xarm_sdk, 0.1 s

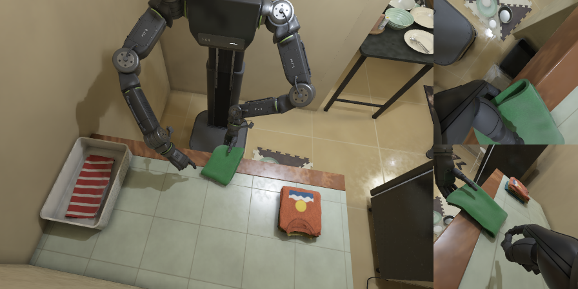R 582 -75 942, -1 -2 -100, 31 95 -3, 0, tips 28 66 79, 24 92 102, 4 34 54, -9 31 50, -19 31 46. L 452 115 871, 97 -11 -21, 21 -2 98, 42, tips 10 2 105, 18 -54 106, 4 -53 105, -11 -71 104, -26 -92 83. Base. Camera 957 122 1909, -46 -7 -89, -18 98 2
right.set_servo_cartesian([582.2, -75.1, 942.4, -178.4, -0.3, 162.1])
right.set_gripper_position(0)
right.move_thumb(27.9, 65.8, 79.2)
right.move_index(24.1, 92.4, 101.9)
right.move_middle(4.5, 33.7, 54.0)
right.move_ring(-8.5, 31.4, 49.7)
right.move_little(-18.8, 31.2, 45.6)
left.set_servo_cartesian([452.1, 115.0, 870.7, 102.2, -0.1, 83.6])
left.set_gripper_position(447)
left.move_thumb(10.1, 1.6, 105.1)
left.move_index(18.0, -53.6, 105.5)
left.move_middle(3.8, -53.1, 105.1)
left.move_ring(-11.2, -70.6, 104.4)
left.move_little(-25.6, -91.6, 83.3)
base.move(0.0, 0.0, 0.0)

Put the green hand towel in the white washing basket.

right.move_thumb(27.5, 66.3, 79.5)
right.move_index(24.0, 91.9, 101.9)
right.move_middle(4.4, 33.7, 54.0)
right.move_ring(-8.6, 31.5, 49.6)
right.move_little(-18.6, 31.2, 45.6)
left.set_gripper_position(127)
left.move_thumb(14.2, -30.3, 105.2)
left.move_index(17.7, -54.2, 105.5)
left.move_middle(3.8, -53.0, 105.1)
left.move_ring(-10.2, -62.3, 102.8)
left.move_little(-25.8, -91.5, 83.0)
base.move(0.1, 0.0, 0.0)
